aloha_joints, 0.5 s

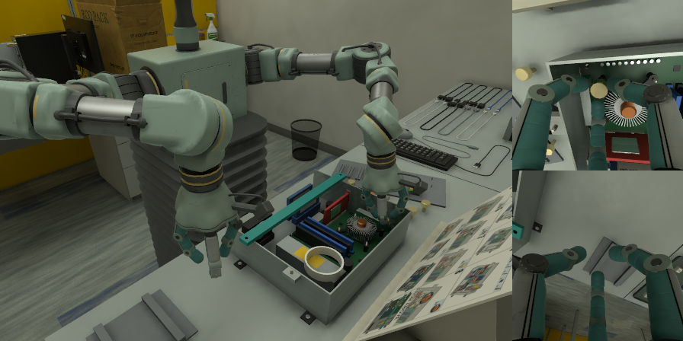R joints 119 49 -116 99 -103 101 -77, 496 -303 184, 0 0 -100, 1 -100 0, 32, tips 0 -24 146, 21 12 147, -21 12 147. L joints 99 23 -109 87 -121 92 -28, 587 139 73, 17 13 -98, 42 -91 -4, 27, tips 0 21 147, 18 -10 146, -19 -11 146. Torso joints 311. Base. Camera 840 -520 587, -63 59 -51, 69 72 -2
[1.721, 0.397, -1.902, 1.510, -2.110, 1.602, -0.497, 0.19, 0.000, 0.021, 0.147, 0.018, -0.010, 0.146, -0.019, -0.011, 0.146, 2.075, 0.862, -2.027, 1.730, -1.806, 1.758, -1.350, 0.23, 0.000, -0.024, 0.146, 0.021, 0.012, 0.147, -0.021, 0.012, 0.147, 0.311, 0.000, 0.000, 0.000]

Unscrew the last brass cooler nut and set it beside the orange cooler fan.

[1.804, 0.365, -2.046, 1.510, -1.965, 1.461, -1.663, 0.19, 0.000, 0.021, 0.147, 0.018, -0.010, 0.146, -0.019, -0.011, 0.146, 2.074, 0.862, -2.027, 1.728, -1.806, 1.758, -1.351, 0.23, 0.000, -0.024, 0.146, 0.020, 0.012, 0.146, -0.021, 0.012, 0.147, 0.311, 0.000, 0.000, 0.000]
